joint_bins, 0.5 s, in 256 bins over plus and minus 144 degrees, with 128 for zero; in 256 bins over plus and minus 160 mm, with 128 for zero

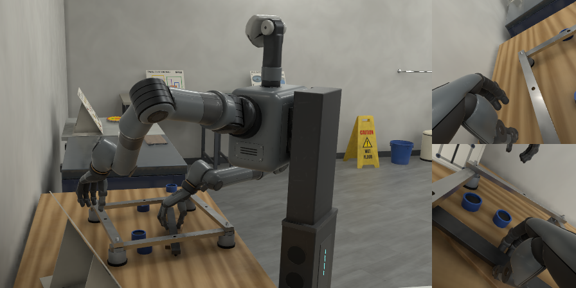R joints 16 30 -69 114 6 -56 40, 377 72 34, -5 9 -99, 74 67 2, 24, tips 18 27 123, 25 68 124, 6 67 124, -14 66 121. L joints 73 103 -111 127 37 -20 58, 495 333 166, 0 1 -100, -95 30 0, 44, tips 17 -17 124, 26 -77 125, 6 -77 125, -15 -77 121. Torso joints 735. Base. Camera -602 1421 712, 50 -84 -22, -86 -52 3

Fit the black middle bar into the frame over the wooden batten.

144 132 124 124 157 137 105 24 128 128 128 128 128 128 128 128 128 128 128 128 128 128 128 128 128 128 128 116 128 128 128 128 128 128 128 128 128 128 128 128 127 128 128 128
